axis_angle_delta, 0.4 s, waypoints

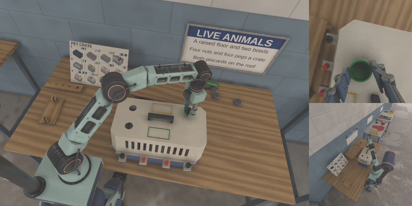R 393 -488 324, 0 -1 -100, -87 -50 0, 46. Base. Camera -223 -367 1192, 58 6 -81, 17 -98 5

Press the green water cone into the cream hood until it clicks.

position: 0.0 0.0 -0.7; rotation: -0.95 0.29 -0.08 0.1; gripper: 3.6
base: 0.0 0.0 0.0
